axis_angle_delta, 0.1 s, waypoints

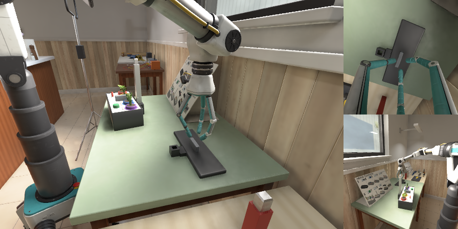R 469 -584 69, 0 0 -100, 87 -49 0, 34, tips 0 -23 199, 20 12 200, -20 12 200. Base. Camera 109 -931 362, 54 74 -41, 81 -59 1

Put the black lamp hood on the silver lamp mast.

position: 0.0 0.0 -2.5; rotation: -0.04 -0.77 -0.64 0.3; gripper: 3.4; thumb: 0.0 0.0 0.0; index: 0.0 0.0 0.0; middle: 0.0 0.0 0.0
